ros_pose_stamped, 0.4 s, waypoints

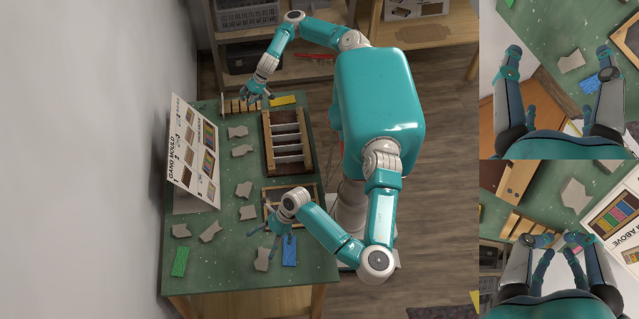R 472 -231 115, 45 5 -89, 89 -3 45, 24, tips 0 -19 123, 19 0 124, 0 18 123, -19 0 123. L 398 425 146, 43 18 -89, 4 -98 -18, 126, tips 0 73 123, 73 0 123, 0 -73 123, -73 0 123. Base. Camera 348 1031 1509, 9 -56 -82, -99 -1 -11
right_pose: {position: {x: 0.4717, y: -0.2309, z: 0.1154}, orientation: {x: 0.694, y: 0.682, z: 0.184, w: 0.142}}
right_gripper: {position: 0.0241}
right_thumb: {thumb_x: 0.0000, thumb_y: -0.0191, thumb_z: 0.1234}
right_index: {index_x: 0.0188, index_y: 0.0000, index_z: 0.1235}
right_middle: {middle_x: 0.0000, middle_y: 0.0184, middle_z: 0.1234}
right_ring: {ring_x: -0.0191, ring_y: 0.0000, ring_z: 0.1229}
left_pose: {position: {x: 0.3981, y: 0.4252, z: 0.1457}, orientation: {x: -0.971, y: -0.001, z: -0.220, w: 0.092}}
left_gripper: {position: 0.1261}
left_thumb: {thumb_x: 0.0000, thumb_y: 0.0727, thumb_z: 0.1231}
left_index: {index_x: 0.0728, index_y: 0.0000, index_z: 0.1231}
left_middle: {middle_x: 0.0000, middle_y: -0.0728, middle_z: 0.1231}
left_ring: {ring_x: -0.0728, ring_y: 0.0000, ring_z: 0.1231}
base: {forward: 0.0000, left: 0.0000, turn_left: 0.000}

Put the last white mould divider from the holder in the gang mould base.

right_pose: {position: {x: 0.5475, y: -0.2726, z: 0.0976}, orientation: {x: 0.840, y: 0.531, z: 0.101, w: 0.054}}
right_gripper: {position: 0.0244}
right_index: {index_x: 0.0187, index_y: 0.0000, index_z: 0.1236}
right_middle: {middle_x: 0.0000, middle_y: 0.0185, middle_z: 0.1230}
right_ring: {ring_x: -0.0194, ring_y: 0.0000, ring_z: 0.1232}
left_pose: {position: {x: 0.3986, y: 0.4254, z: 0.1454}, orientation: {x: -0.971, y: -0.001, z: -0.219, w: 0.092}}
base: {forward: 0.0001, left: 0.0000, turn_left: 0.000}
